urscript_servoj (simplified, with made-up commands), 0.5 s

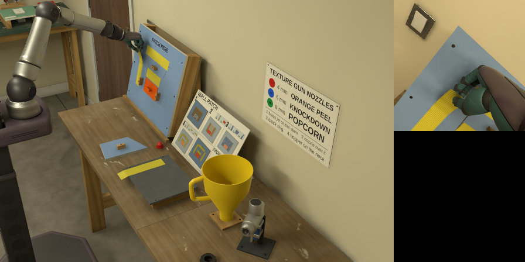R joints -40 45 -17 73 -51 16 72, 717 314 325, 34 2 -94, 93 9 35, 0, tips 15 41 124, 24 53 126, 7 50 125, -10 43 56, -22 42 51. Torso joints 838. Base. Camera -216 -1934 1334, 42 74 -53, 87 -49 1
servoj([-0.7057, 0.7925, -0.2932, 1.2783, -0.8871, 0.2793, 1.2592])
rq_move(255)
set_thumb([0.015, 0.041, 0.124])
set_index([0.024, 0.053, 0.126])
set_middle([0.007, 0.050, 0.125])
set_ring([-0.010, 0.043, 0.056])
set_little([-0.022, 0.042, 0.051])
set_torso([0.838])
set_base([0.000, 0.000, 0.0000])

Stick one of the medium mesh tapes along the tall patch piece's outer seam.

servoj([-0.7102, 0.7964, -0.3021, 1.2861, -0.8916, 0.2656, 1.2655])
set_thumb([0.014, 0.053, 0.119])
set_index([0.022, 0.048, 0.123])
set_middle([0.005, 0.044, 0.121])
set_base([0.000, 0.000, -0.0002])
